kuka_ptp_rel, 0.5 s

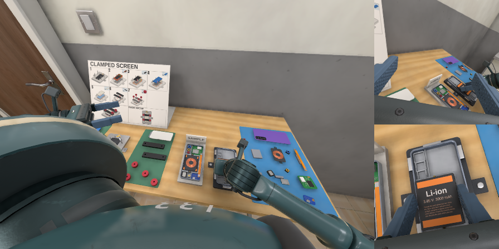R joints 50 14 -82 111 -161 86 66, 409 65 38, 54 24 -80, 40 -92 -1, 60. L joints -39 20 74 125 126 -73 132, 258 431 250, 87 -49 -7, -48 -86 17, 110. Torso joints 432. Base. Camera 98 45 513, 61 40 -68, 55 -84 0

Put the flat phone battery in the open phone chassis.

R: PTP_REL {A1 1.39, A2 0.29, A3 -1.83, A4 -0.30, A5 0.55, A6 -1.00, A7 1.64}
R: GRIP(75.3)
